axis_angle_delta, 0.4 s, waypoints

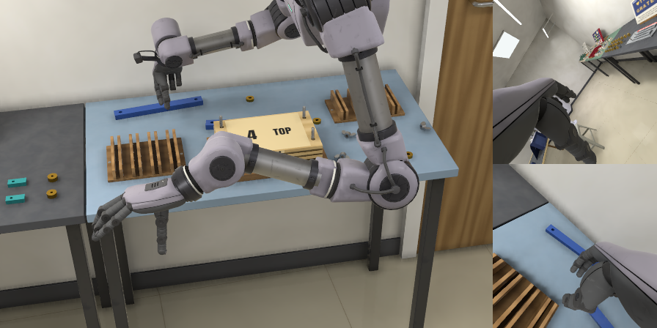R 325 -454 100, -3 32 -95, 10 -94 -32, 42, tips 15 19 125, 23 76 125, 5 75 125, -11 40 66, -27 37 60. L 432 342 310, 41 23 -89, -91 21 -36, 96, tips 15 12 123, 26 -105 124, 5 -106 125, -16 -106 122, -40 -102 103. Base. Camera 376 1456 1264, -11 -80 -59, -99 16 -3

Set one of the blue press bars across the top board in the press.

right position: 2.1 -12.2 -4.7; rotation: -0.99 -0.10 0.04 18.4; gripper: 4.2; thumb: 0.0 0.0 0.0; index: 0.0 0.0 0.0; ring: 0.0 0.0 0.0; little: 0.0 0.1 -0.1
left position: 0.0 0.0 0.0
base: 0.0 0.0 0.0
